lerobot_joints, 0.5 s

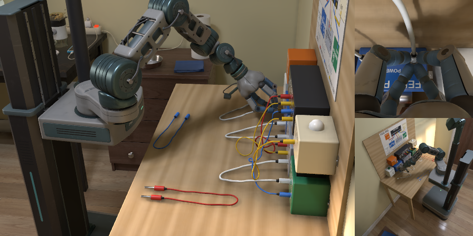R joints 41 -102 49 92 36 8 -4, 611 247 834, 69 6 -72, 45 75 49, 9, tips 0 -19 155, 18 0 155, 0 10 152, -10 0 152. Torso joints 556. Base. Camera 676 -1212 1551, -24 85 -47, 97 25 -5
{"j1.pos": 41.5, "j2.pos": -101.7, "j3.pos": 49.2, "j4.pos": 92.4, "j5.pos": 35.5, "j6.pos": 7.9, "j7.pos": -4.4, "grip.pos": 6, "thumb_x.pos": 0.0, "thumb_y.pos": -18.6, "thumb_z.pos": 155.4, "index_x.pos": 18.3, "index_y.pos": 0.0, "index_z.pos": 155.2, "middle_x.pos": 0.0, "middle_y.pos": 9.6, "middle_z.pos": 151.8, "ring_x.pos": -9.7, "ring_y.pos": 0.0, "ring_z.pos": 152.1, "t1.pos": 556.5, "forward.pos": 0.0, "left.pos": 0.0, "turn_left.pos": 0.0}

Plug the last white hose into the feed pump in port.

{"j1.pos": 40.3, "j2.pos": -99.1, "j3.pos": 50.2, "j4.pos": 90.4, "j5.pos": 34.8, "j6.pos": 8.0, "j7.pos": -5.9, "grip.pos": 0, "thumb_x.pos": 0.0, "thumb_y.pos": -7.9, "thumb_z.pos": 150.4, "index_x.pos": 0.8, "index_y.pos": 0.0, "index_z.pos": 145.8, "middle_x.pos": 0.0, "middle_y.pos": 0.5, "middle_z.pos": 146.3, "ring_x.pos": -0.1, "ring_y.pos": 0.0, "ring_z.pos": 146.5, "t1.pos": 556.5, "forward.pos": 0.0, "left.pos": 0.0, "turn_left.pos": 0.0}
